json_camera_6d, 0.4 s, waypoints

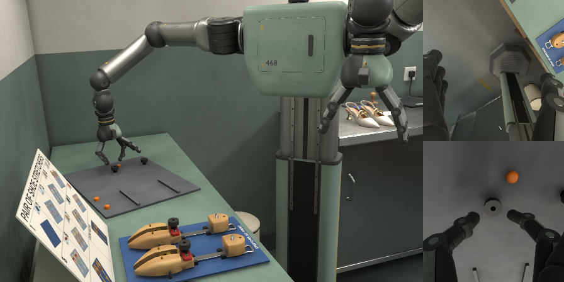R -385 72 1620, 9 94 32, 80 -26 54, 37, tips 0 -28 144, 23 102 129, 0 26 146, -23 102 129. L 296 -23 809, 4 96 29, -89 -9 45, 126, tips 0 76 145, 23 -74 147, 0 -74 147, -23 -74 147. Base. Camera 1429, -4 -96 -29
{"right": {"position": [-0.385, 0.072, 1.620], "rotation": [-0.597, -0.203, 0.776, 0.797, -0.262, 0.544], "gripper": 0.037, "thumb": [0.000, -0.028, 0.144], "index": [0.023, 0.102, 0.129], "middle": [0.000, 0.026, 0.146], "ring": [-0.023, 0.102, 0.129]}, "left": {"position": [0.296, -0.023, 0.809], "rotation": [-0.453, 0.274, -0.848, -0.890, -0.094, 0.446], "gripper": 0.126, "thumb": [0.000, 0.076, 0.145], "index": [0.023, -0.074, 0.147], "middle": [0.000, -0.074, 0.147], "ring": [-0.023, -0.074, 0.147]}, "base": [0.000, 0.000, 0.000]}

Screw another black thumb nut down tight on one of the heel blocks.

{"right": {"position": [-0.383, 0.098, 1.629], "rotation": [-0.605, -0.205, 0.769, 0.791, -0.264, 0.552], "gripper": 0.037, "thumb": [0.000, -0.028, 0.144], "index": [0.023, 0.102, 0.129], "middle": [0.000, 0.027, 0.146], "ring": [-0.023, 0.102, 0.130]}, "left": {"position": [0.296, -0.023, 0.809], "rotation": [-0.453, 0.274, -0.848, -0.890, -0.095, 0.445], "gripper": 0.126, "thumb": [0.000, 0.076, 0.145], "index": [0.023, -0.074, 0.147], "middle": [0.000, -0.074, 0.147], "ring": [-0.023, -0.074, 0.147]}, "base": [0.000, 0.000, 0.000]}
